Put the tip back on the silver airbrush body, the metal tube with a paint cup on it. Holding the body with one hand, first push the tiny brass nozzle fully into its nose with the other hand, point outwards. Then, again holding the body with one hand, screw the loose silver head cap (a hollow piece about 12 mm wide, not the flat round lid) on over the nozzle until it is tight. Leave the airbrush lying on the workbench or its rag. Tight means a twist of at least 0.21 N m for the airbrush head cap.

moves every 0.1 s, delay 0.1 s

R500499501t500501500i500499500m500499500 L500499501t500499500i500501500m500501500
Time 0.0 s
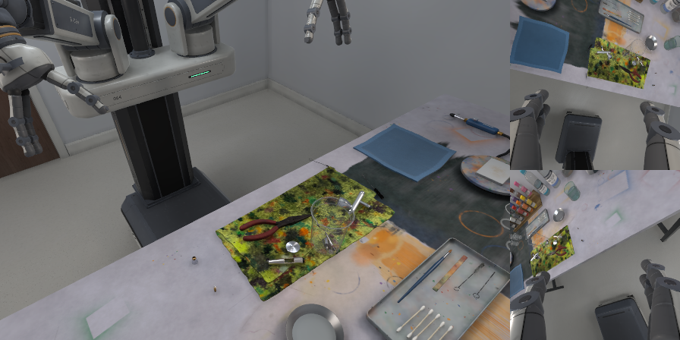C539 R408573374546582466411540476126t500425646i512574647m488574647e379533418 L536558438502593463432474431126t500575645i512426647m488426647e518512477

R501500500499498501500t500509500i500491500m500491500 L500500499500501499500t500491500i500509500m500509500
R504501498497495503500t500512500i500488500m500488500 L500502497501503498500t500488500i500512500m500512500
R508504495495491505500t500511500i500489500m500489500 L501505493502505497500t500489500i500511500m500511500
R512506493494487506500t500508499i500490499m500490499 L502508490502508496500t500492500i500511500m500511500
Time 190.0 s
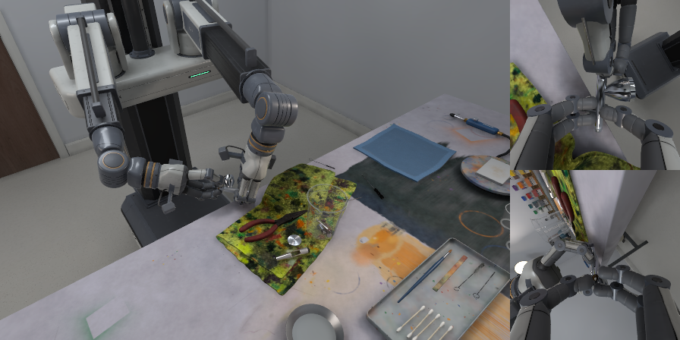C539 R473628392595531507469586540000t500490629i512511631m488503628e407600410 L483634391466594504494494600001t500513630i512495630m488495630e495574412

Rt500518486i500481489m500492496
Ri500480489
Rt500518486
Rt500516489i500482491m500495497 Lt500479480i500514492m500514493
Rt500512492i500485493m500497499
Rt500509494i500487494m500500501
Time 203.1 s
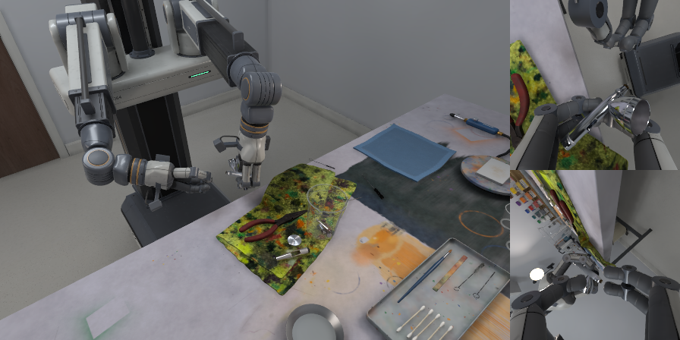C539 R466624392596528507473579555020t500481630i512518631m488518630e401598411 L485629395481598498474496596000t500500626i512502628m488501628e489567420

R509497505467492491500 L512494503500492500500i500511492
R510498505467493491500 L512497503500491500500m500512492
R510498505467494491500 L512497503500491500500t500487490
R509497504467495490500 L512497502500491500500
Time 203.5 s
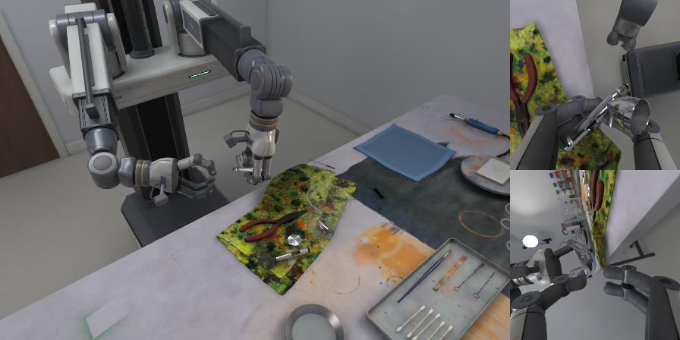C539 R469622394598519508480597513020t500481630i512518631m488518630e403602412 L490626396481598496463496593000t500500626i512502628m488502628e493565422

R509497504466496490500 L512497502500491500500
R509497504466497491500 L512497503500490500500
R509497505466497491500 L512497503500490500500
R509497505466498491500 L512497503500491500500i500512492
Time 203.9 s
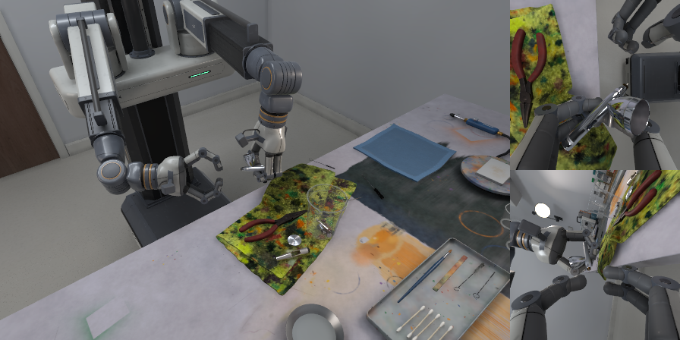C539 R473622395599508508495594465020t500481630i512518631m488518630e405607412 L495625396482598494451496587000t500500626i512502628m488502628e497565424

R509498504467499491500 L512497502500491500500
R509497504467501491500 L512497502500491499500
R510497504466501490500 L512497503500491499500
R510497505466502490500 L512497503500491500500
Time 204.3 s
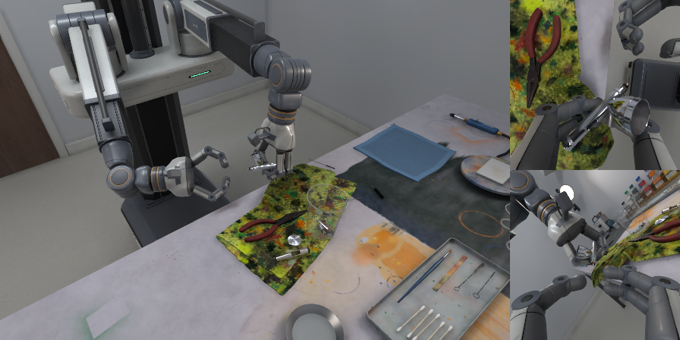C539 R478621397600497508508562422020t500481630i512518631m488518630e408611413 L501625397483598491438496578000t500500626i512503628m488502628e501564426

R509498504466503491500 L512497503499490500500
R509497505466504491500 L512497502499490500500
R509497504467504491500 L512497503500491500500
R513498502468505491500 L512497502500491500500
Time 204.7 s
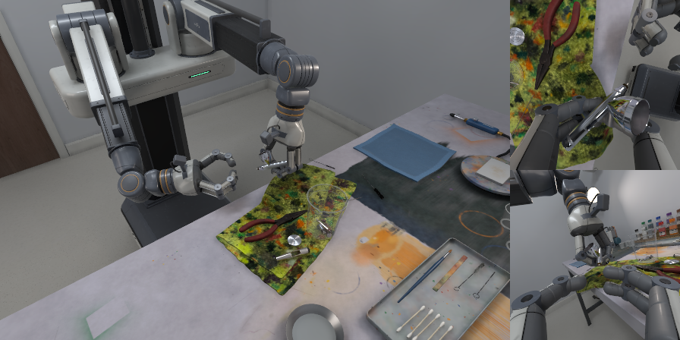C539 R482620399599487509511517402020t500481630i512518631m488518630e412616414 L506624398484598488428497569000t500500626i512503628m488502628e505564428

R518499500470505491500 L512497502500491500500
R522501497479503494500 L510497502500492500500
R525502493489502497500 L507497502500494500500
R522502492 L504497502
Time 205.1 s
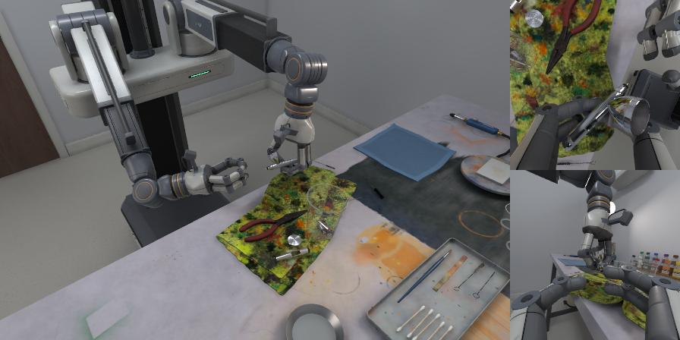C539 R489620399597479510505477403020t500481630i512518631m488518630e419620412 L511624399486598487420496559000t500500626i512503628m488502628e508563429

R517501494
R509500497500500500500
hold
R500499501
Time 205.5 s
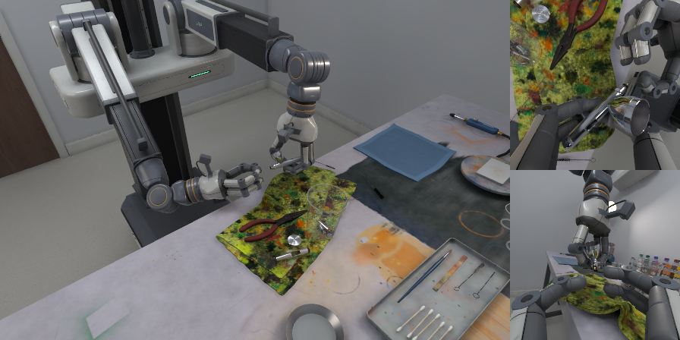C539 R496621396597478510504474404020t500481630i512518631m488518630e426622409 L512623399486598486418496557000t500500626i512503628m488502628e509563430

R499499501
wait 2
R505497502496499500500
R511495502494497500500
R512495502495497500500
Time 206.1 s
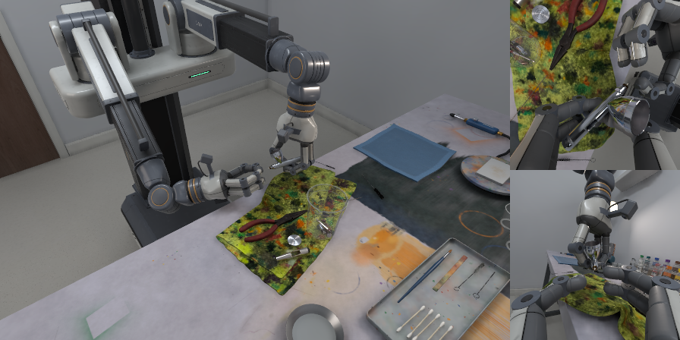C539 R498620396597478511505470405020t500481630i512518631m488518630e427622409 L512623399486598486418496557000t500500626i512503628m488502628e509563430

R509496502497499500500
R507496502
R506497502
R506497501
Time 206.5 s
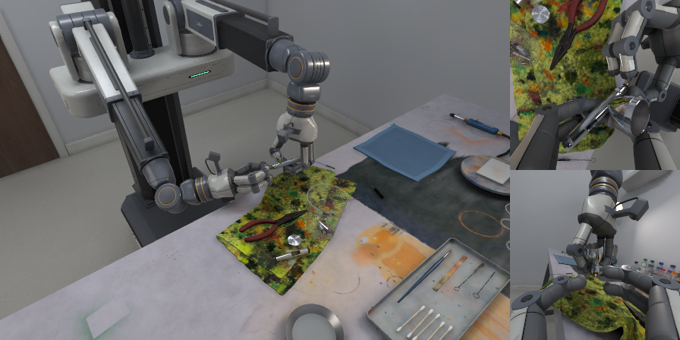C539 R502619397597479514506467406020t500481630i512518631m488518630e431621408 L512623399486598486418496557000t500500626i512503628m488502628e509563430

R505497501
hold
hold
hold
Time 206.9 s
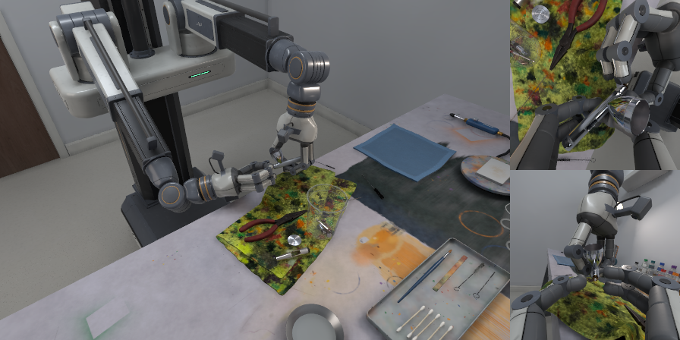C539 R504619397597479514506467406020t500481630i512518631m488518630e433621408 L512623399486598486418496557000t500500626i512503628m488502628e509563430

R500499501t500505500i500495500m500495500
R501500501
Ri500495500m500495500
Rt500503500i500495500m500495500
Rt500503500i500495500m500495500
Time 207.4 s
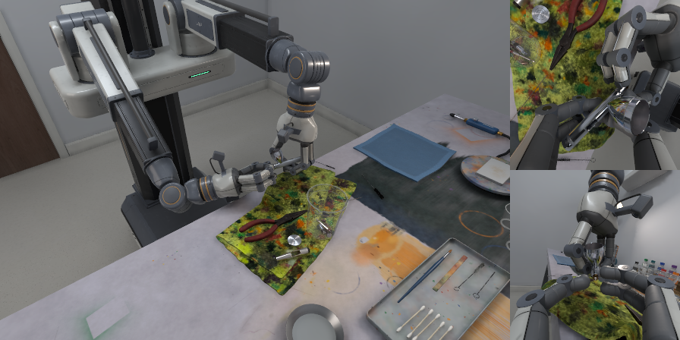C539 R504619397597479514506467406011t500485630i512513631m488513631e433621408 L512623399486598486418496557000t500500626i512503628m488502628e509563430

Rt500503500i500495500m500495500
Rt500504500i500495500m500495500
Rt500504499i500500499m500495500
Rt500502498i500497498m500499499
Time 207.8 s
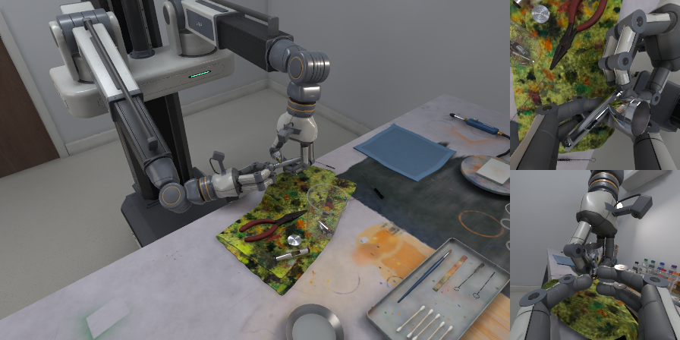C539 R504619397597479514506467406004t500488631i512510632m488508631e433621408 L512623399486598486418496557000t500500626i512503628m488502628e509563430

Rt500506495i500493495m500497497
Rt500509492i500488493m500494495 Lt500487490
Rt500511492i500487493m500493495
Rt500512492i500486493m500494497 Li500510492
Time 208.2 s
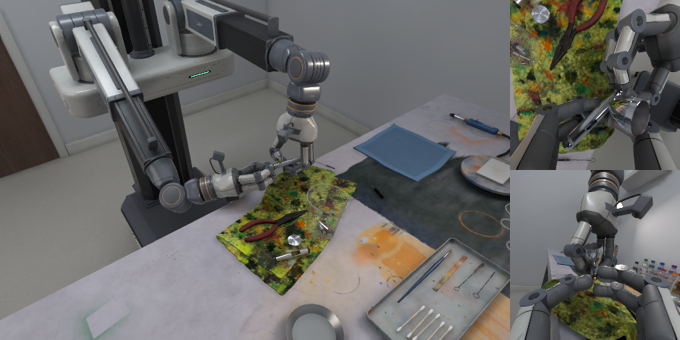C539 R504619397597479514506467406001t500489629i512511631m488503627e433621408 L512623399486598486418496557000t500500626i512503628m488502628e509563430

Lt500496496i500501497m500502497
Rt500512492i500485492m500497500 Lt500514502i500487501m500483502
Rt500512492i500484492 Lt500527505i500469503m500472503
Lt500526505i500471503m500475503
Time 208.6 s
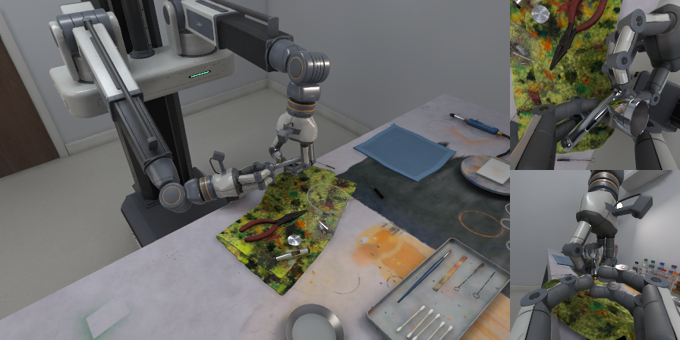C539 R504619397597479514506467406000t500490630i512511632m488500626e433621408 L512623399486598486418496557000t500502626i512501628m488499628e509563430

R499498501 Lt500521503i500477502m500481501
Rt500513491i500483490m500497498 Li500487500m500486500
Li500495500m500493500
Lm500497500
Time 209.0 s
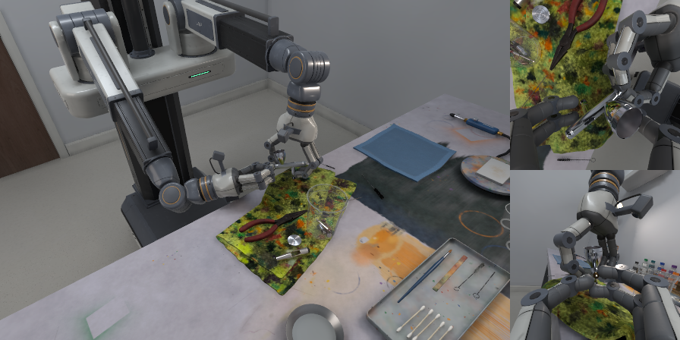C539 R504619397597479514506467406000t500490630i512511633m488500627e433621408 L512623399486598486418496557040t500529630i512471631m488472631e509563430

hold
Lt500500499m500501500
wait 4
L500499501
Rt500512492i500482489
L501500501
hold
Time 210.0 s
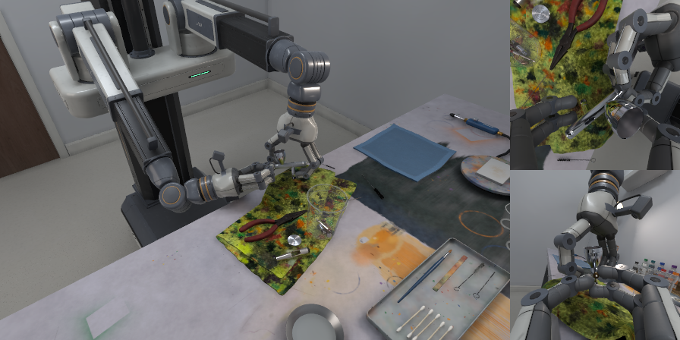C539 R504619397597479514506467406000t500490630i512511633m488499627e433621408 L512623399486598486418496557044t500531629i512469631m488470631e509563430

L501499501
L501499501
hold
hold
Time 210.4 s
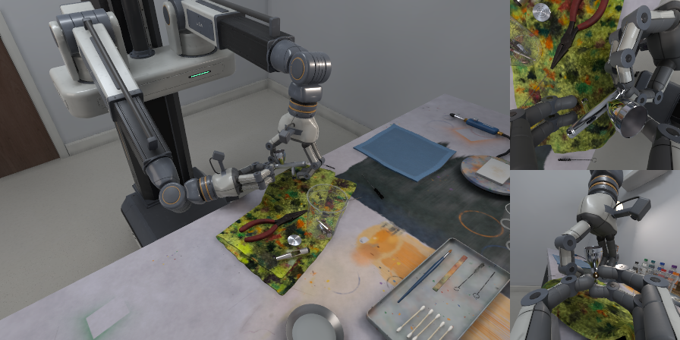C539 R504619397597479514506467406000t500490630i512511633m488499627e433621408 L513624399486598486418496557044t500531629i512469631m488470631e510564430

hold
L503500501
L508502501
L513504507
Rt500512493i500481488 L514504514500499500500
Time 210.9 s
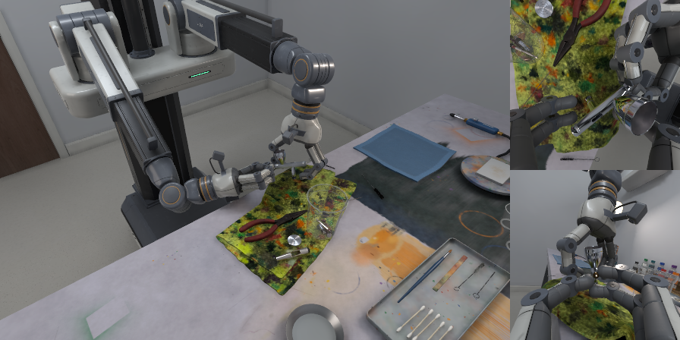C539 R504619397597479514506467406000t500490630i512511633m488499627e433621408 L515625399486598486418496557044t500531629i512469631m488470631e511564430

L514502520
L513499520498497500500
R500498500498500501500 L509493518495493501500
R500498500496500501500 L503487515492489501500
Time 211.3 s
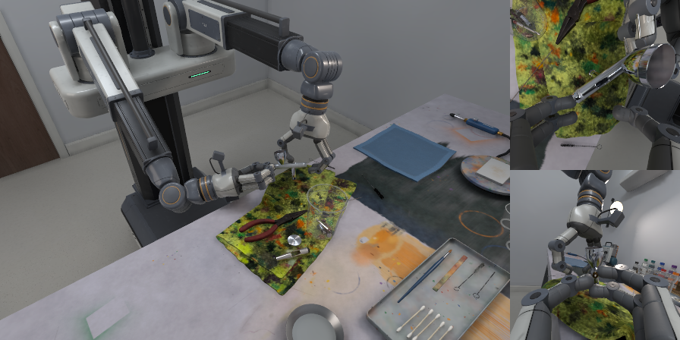C539 R504619397597479514506467406000t500490631i512511633m488499627e433621408 L521626407486598484416497555044t500531629i512469631m488470631e516565436

R500497499494501501500 L498483511490487501500
R500497499493501501500 L496482508489486501500
R501497498492501501500 L495481506489486502500
R501497498491501502500 L494482505489485502500
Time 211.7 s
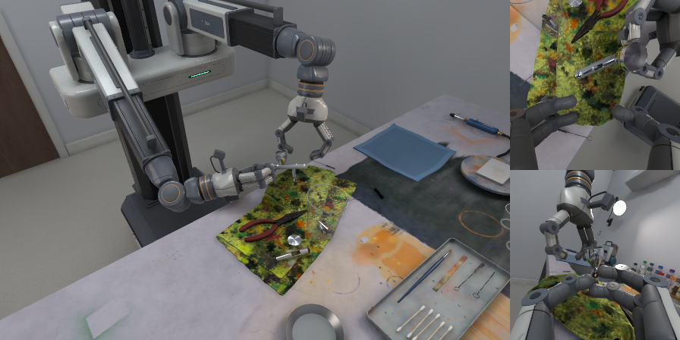C539 R504619396597482515506459409000t500490631i512511633m488499627e433619407 L521619410489594468407502538044t500531629i512469631m488470631e514562449

R501496498491501502500 L493484503489485502500
R500496499491502502500 L491486501489486501500
R500497498492502501500 L490488498490486501500
R501497499492501501500 L487489496489486502500
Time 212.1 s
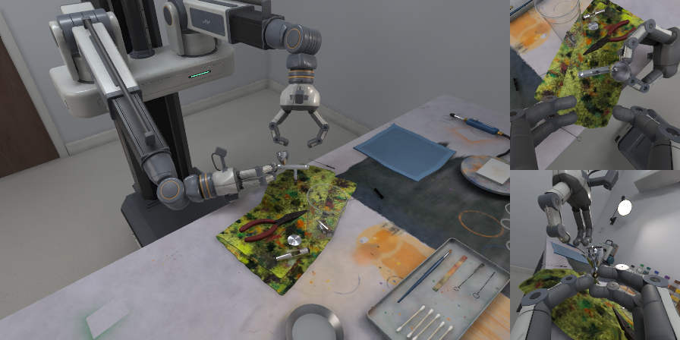C539 R505618395598486515505447415000t500490631i512511633m488499627e433616406 L518613410496588452402505517044t500531629i512469631m488470631e507560460

R501497498492501502500 L486491493489486502500
R501496498491501502500 L485493492489486501500
R500497498491501501500 L485493490489486501500
R500497499492501501500 L485493491490486502500
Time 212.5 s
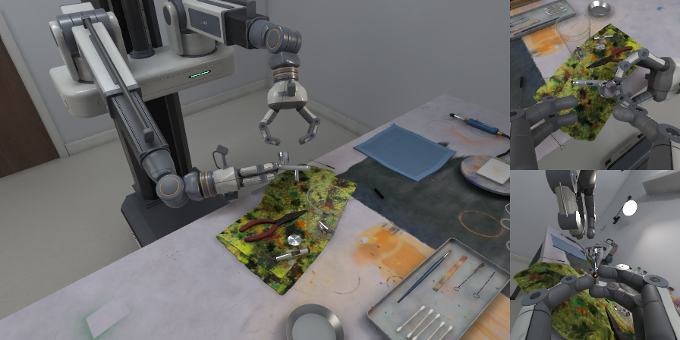C539 R506618394598490515505438422000t500490631i512511633m488499627e433614405 L513610407505579439400503496044t500531629i512469631m488470631e497562465

R500497499494501501500 L487494493492488501500
R501497500495501501500 L490496495494492501500
R500498500 L495497497496496500500
hold
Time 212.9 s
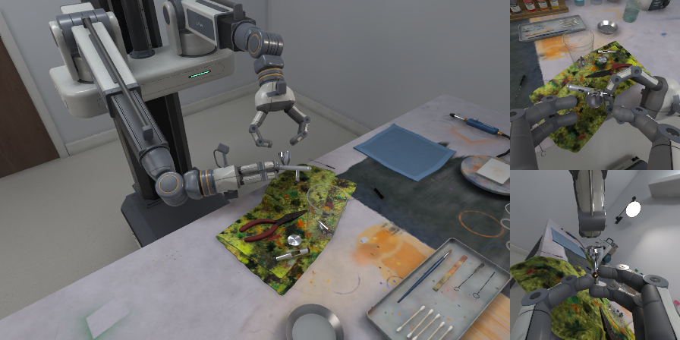C539 R506617393599493514505431428000t500490631i512511633m488499627e433612405 L508608403513572432402500481044t500531629i512469631m488470631e488564467

hold
hold
Ri500481487
L500501499500501499500t500499500i500501500
L501505494500504497500t500494499i500504499m500504499
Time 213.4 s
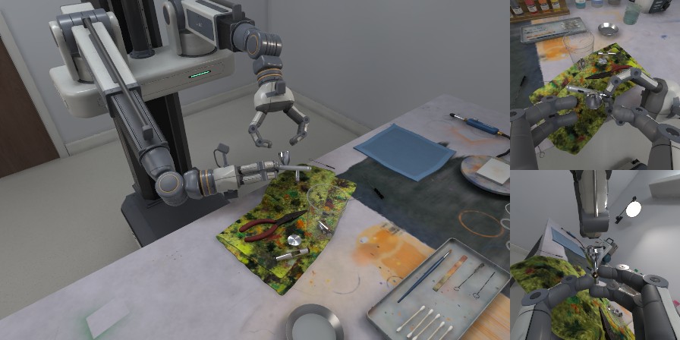C539 R506617393599493514505431428000t500490631i512511633m488499627e433612405 L508608403514572432402501481044t500531629i512469631m488470631e488564467

L502508491500505496500t500496500i500503500m500503500
L502508491t500495499i500504499m500504499
L501506494t500490496i500509497m500508497
L500504495t500501500i500502500m500501500
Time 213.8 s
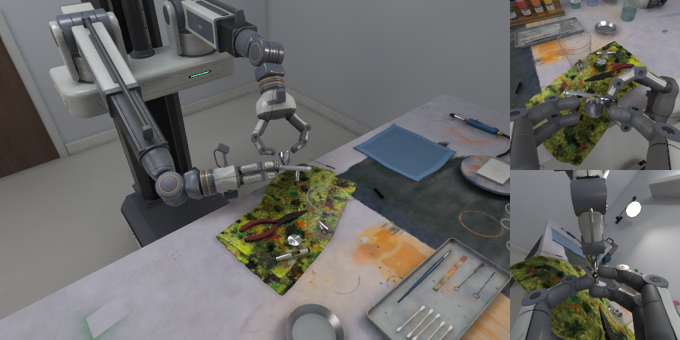C539 R506617393599493514505431428000t500490631i512511633m488499627e433612405 L509612399513572431401505486035t500526629i512473630m488474630e489567464

L500503497t500496499i500505499m500505499
Lt500505503i500497502m500498502
hold
hold
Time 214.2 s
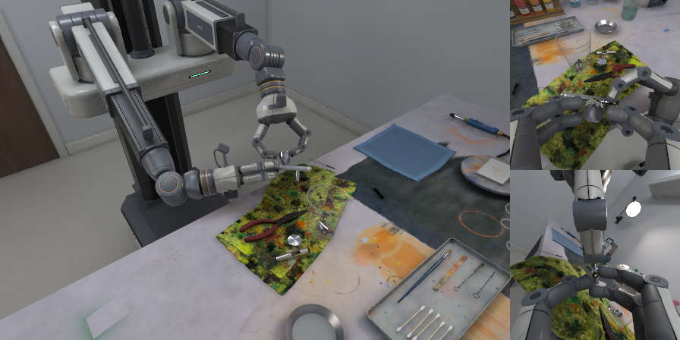C539 R506617393599493514505431428000t500490631i512511633m488499627e433612405 L509613398513572431401505486028t500523628i512477629m488477629e489568463

Lt500502500
Lt500493500i500505500m500505500
Lt500493500m500505500
Lt500495500i500505500m500505500
Lt500498500i500505500m500505500
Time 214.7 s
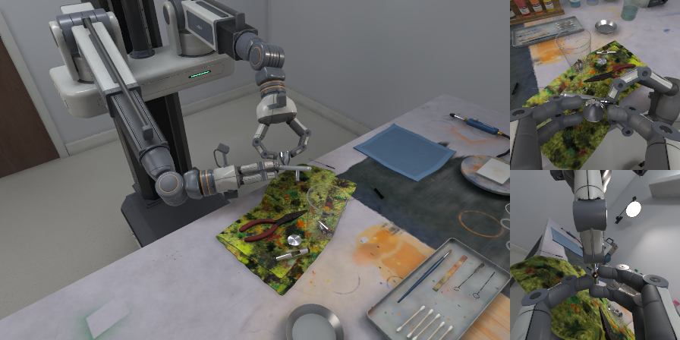C539 R506617393599493514505431428000t500490631i512511633m488499627e433612405 L509613398513571431401505486026t500522630i512478631m488478630e489568463

Lt500499500i500505500m500505500
Lt500498500i500505500m500505500
Rt500511493i500481486m500497498 Lt500499498i500502499m500502499
Lt500491494i500508496m500507496
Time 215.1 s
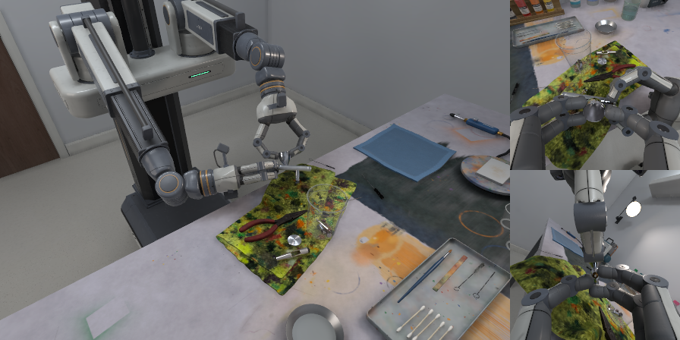C539 R506617393599493514505431428000t500490631i512511633m488499627e433612405 L509613398513571431401505486021t500520630i512482631m488482631e489568463

Lt500484489i500513492m500513492
Lt500483489i500514492m500514492
Lt500482490i500517492m500516492
Li500517491
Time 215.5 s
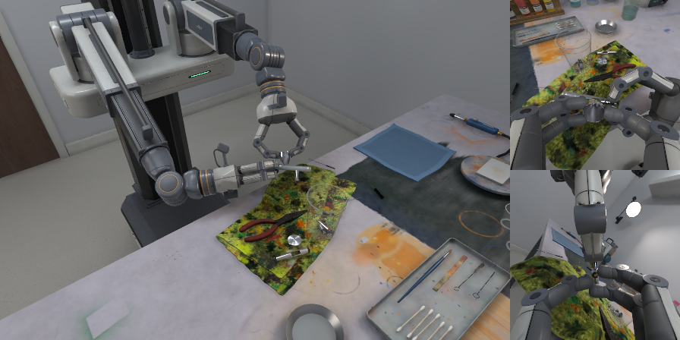C539 R506617393599493514505431428000t500490631i512511633m488499627e433612405 L509613398514571431401505485018t500518628i512483630m488483630e489568463

Lm500517491
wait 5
Rt500506497i500489493m500498499
Rt500499500i500499500m500499500
Rt500498500i500502500m500502500
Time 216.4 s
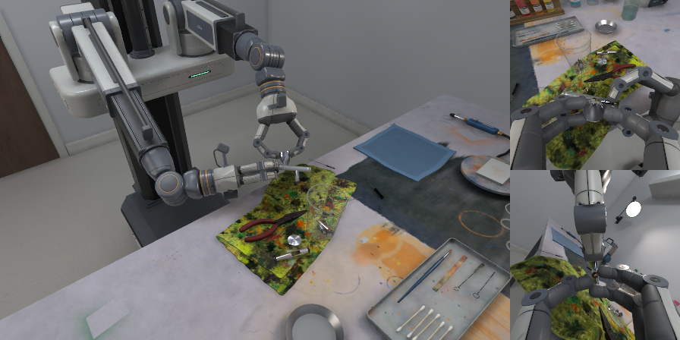C539 R506617393599493514505431428000t500490631i512511633m488499627e433612405 L509613398514571431401505485018t500518628i512482631m488483631e489568463

Rt500497500i500503500m500503500
R500499501t500496500i500505500m500505500
Rt500493499i500507499m500512501
Rt500493499m500514502
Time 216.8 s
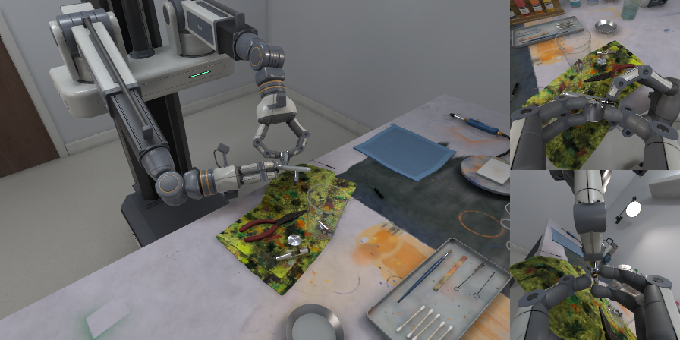C539 R506617393599493514505431428004t500487631i512513633m488502627e433612405 L509613398513572431401505486018t500518628i512482631m488483631e489568463

Rt500495499i500503499m500512503
Ri500501499m500508503
hold
Ri500500499
